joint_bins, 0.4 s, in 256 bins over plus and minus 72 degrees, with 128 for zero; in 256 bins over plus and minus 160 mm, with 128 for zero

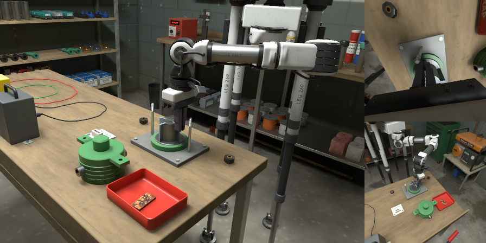R joints -34 100 88 113 80 89 -148, 657 -178 87, 0 0 -100, 94 -35 0, 5. Torso joints 619. Base. Camera 1417 101 455, -86 -31 -40, -35 93 5

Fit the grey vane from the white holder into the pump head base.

128 128 128 128 128 128 128 46 128 128 128 128
